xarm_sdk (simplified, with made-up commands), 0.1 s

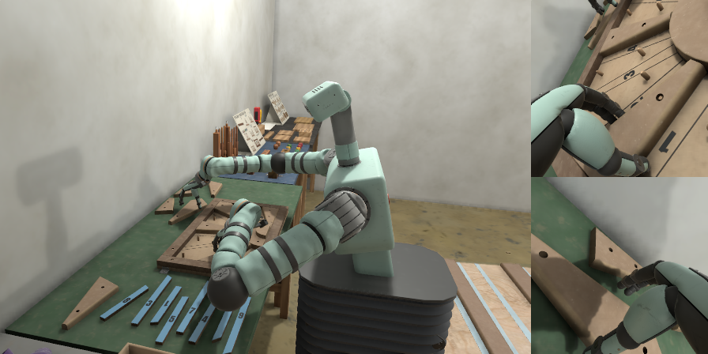R 703 -258 24, 0 0 -100, 98 -17 0, 77, tips 13 -6 105, 18 84 106, 4 84 105. L 441 75 20, 0 1 -100, -85 53 0, 50, tips 13 -6 105, 18 -68 105, 4 -70 106. Base. Camera 122 1069 638, 19 -93 -32, -98 -21 4
right.set_servo_cartesian([702.7, -257.8, 24.3, -179.9, -0.1, 80.0])
right.set_gripper_position(811)
right.move_thumb(12.9, -5.7, 104.6)
right.move_index(18.0, 83.5, 105.7)
right.move_middle(3.6, 84.0, 105.3)
left.set_servo_cartesian([441.1, 75.0, 19.7, 179.7, 0.8, -121.7])
left.set_gripper_position(530)
left.move_thumb(13.1, -6.4, 104.5)
left.move_index(18.3, -68.1, 105.2)
left.move_middle(3.6, -70.4, 105.7)
base.move(0.0, 0.0, 0.0)

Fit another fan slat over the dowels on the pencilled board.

right.set_servo_cartesian([702.0, -257.7, 12.7, -180.1, -0.2, 80.0])
right.set_gripper_position(679)
right.move_thumb(12.9, -0.4, 104.5)
right.move_index(18.0, 79.1, 105.7)
right.move_middle(3.7, 78.6, 105.3)
left.set_servo_cartesian([440.5, 75.1, 21.3, 179.7, 0.8, -121.7])
left.set_gripper_position(563)
left.move_thumb(13.1, -4.9, 104.5)
left.move_index(18.4, -70.7, 105.2)
left.move_middle(3.6, -73.0, 105.7)
base.move(-0.1, 0.0, 0.0)
